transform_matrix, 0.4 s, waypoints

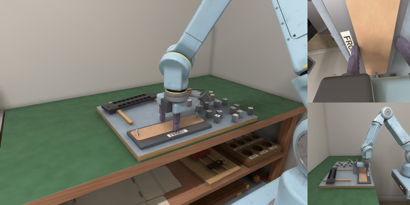R 448 41 47, 0 0 -100, 100 0 0, 66. Camera -37 391 363, 81 -46 -37, -50 -87 0
matrix: 0.000 1.000 0.000 0.448 1.000 0.000 -0.002 0.041 -0.002 0.000 -1.000 0.047; gripper: 0.066

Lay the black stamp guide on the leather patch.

matrix: 0.000 1.000 0.001 0.484 1.000 0.000 -0.002 0.044 -0.002 0.001 -1.000 0.067
